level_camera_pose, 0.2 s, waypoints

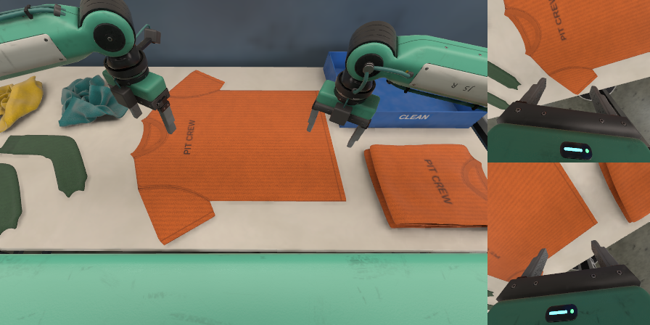R 208 436 360, 0 100 0, 88 0 -48, 89. L -205 396 367, 0 100 0, 88 0 -48, 89. Base. Head 0 57. Camera 669, 0 84 54, 100 0 0
R552609340500600500588500452089 L449599342500600500588500452089 B500500500 E500500

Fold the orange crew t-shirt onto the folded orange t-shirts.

R555615341500600500580500439085 L444606343500600501580500440085
